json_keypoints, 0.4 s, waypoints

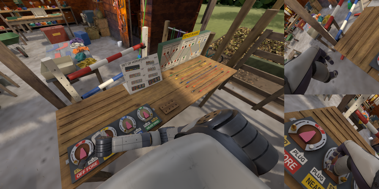R 394 78 918, 0 0 -100, 97 26 0, 3, tips 15 34 124, 16 59 125, 7 45 62, -10 43 56, -22 42 51. L 530 399 1197, 0 0 -100, -94 35 0, 10, tips 15 -29 125, 15 -65 125, 7 -43 74, -10 -40 66, -21 -39 59. Base. Camera 115 -44 1574, 55 -37 -75, -55 -83 0
{"right": {"points": [394.5, 77.7, 1037.9, 383.0, 74.7, 917.9, 405.7, 80.7, 917.9], "thumb": [15.0, 33.7, 124.2], "index": [15.6, 59.0, 125.5], "middle": [6.9, 45.3, 62.2], "ring": [-10.1, 43.0, 55.8], "little": [-22.1, 42.0, 50.7]}, "left": {"points": [529.8, 399.1, 1317.3, 515.5, 404.2, 1197.3, 543.9, 393.7, 1197.3], "thumb": [15.2, -28.8, 124.6], "index": [15.3, -65.1, 125.4], "middle": [6.6, -43.0, 74.3], "ring": [-10.1, -40.0, 65.8], "little": [-21.0, -38.5, 59.1]}, "base": [0.0, 0.0, 0.000]}

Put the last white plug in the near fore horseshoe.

{"right": {"points": [394.5, 77.5, 1034.2, 384.8, 75.3, 914.2, 404.1, 80.5, 914.2], "thumb": [16.1, 41.6, 122.1], "index": [16.7, 51.2, 123.2], "middle": [6.9, 45.4, 62.2], "ring": [-10.2, 43.2, 55.7], "little": [-21.7, 42.0, 50.6]}, "left": {"points": [529.8, 399.4, 1317.3, 515.7, 404.2, 1197.3, 543.8, 393.7, 1197.3], "thumb": [15.9, -28.1, 124.5], "index": [15.5, -64.5, 125.3], "middle": [6.5, -43.1, 74.5], "ring": [-10.2, -39.9, 65.8], "little": [-21.3, -38.2, 58.7]}, "base": [0.0, 0.2, 0.000]}
